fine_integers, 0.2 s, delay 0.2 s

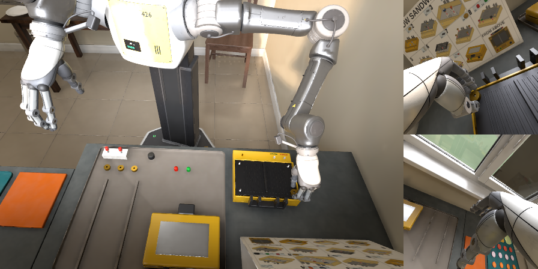R 560 37 443, 0 0 -100, 100 0 0, 104, tips 9 -10 133, 25 112 135, 7 113 135, -11 113 131. L 398 656 77, 0 0 -100, -91 -42 0, 23, tips 15 -29 134, 26 -69 136, 7 -68 135, -11 -45 64. Base. Camera 856 467 836, -61 -20 -77, -30 95 0
56032,3743,44287,22210,22213,-34,10370,876,-996,13308,2490,11223,13493,653,11267,13535,-1139,11306,13135,39778,65578,7661,-26457,16938,-90,2323,1505,-2911,13398,2592,-6892,13574,712,-6816,13545,-1069,-4471,6390,0,0,0

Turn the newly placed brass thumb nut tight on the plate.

56133,3787,44224,22216,22219,-38,10370,877,-993,13308,2491,11221,13493,655,11266,13535,-1140,11305,13136,39982,65630,7671,-31183,3495,2,2811,1489,-2865,13446,2597,-7228,13501,711,-7185,13540,-1068,-4356,6970,5,6,4
